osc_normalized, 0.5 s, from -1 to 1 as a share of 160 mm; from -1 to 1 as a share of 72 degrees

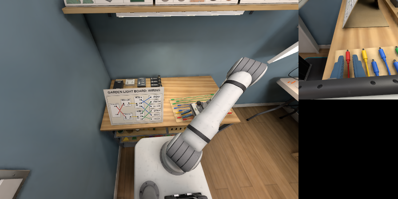R 355 -160 41, -6 85 -53, 100 8 1, 19. Base. Camera -3 145 772, 59 -4 -80, -7 -100 0

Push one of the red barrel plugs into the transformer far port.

[-0.018, 0.116, -0.138, -0.006, 0.002, -0.007, 0.65, 0.000, 0.000, 0.000]
